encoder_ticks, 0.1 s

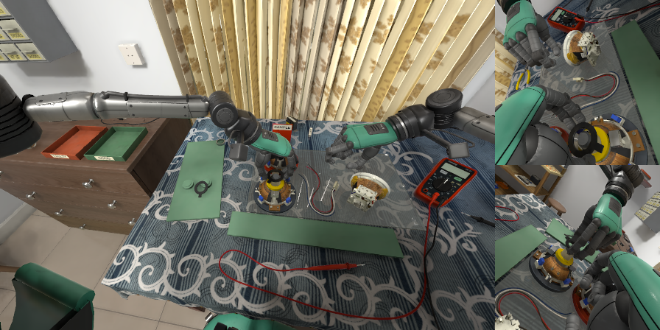R joints 89 38 -84 70 139 -73 -86, 543 -75 106, -9 33 -94, -26 90 34, 22, tips 17 21 106, 17 73 108, 6 44 74, -10 40 66, -22 39 59. L joints 111 53 -109 113 97 -40 -9, 483 75 99, -1 -2 -100, -43 90 -1, 39, tips 15 -20 124, 24 -74 125, 6 -74 125, -10 -42 58, -22 -42 52. Torso joints 181. Base. Head 18 36. Camera 171 27 474, 63 25 -73, 30 -95 -6
3059,2483,1090,2849,3624,1214,1071,22,17,21,106,17,73,108,6,44,74,-10,40,66,-22,39,59,3308,2656,813,3337,3156,1592,1941,39,15,-20,124,24,-74,125,6,-74,125,-10,-42,58,-22,-42,52,181,0,0,2048,2253,2457

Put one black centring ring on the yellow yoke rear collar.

3059,2483,1090,2849,3624,1214,1071,22,17,21,106,16,73,108,6,43,74,-10,40,66,-21,39,59,3301,2656,811,3335,3151,1598,1940,24,16,-26,123,23,-71,125,6,-71,124,-10,-42,58,-21,-41,52,181,0,0,2048,2253,2457
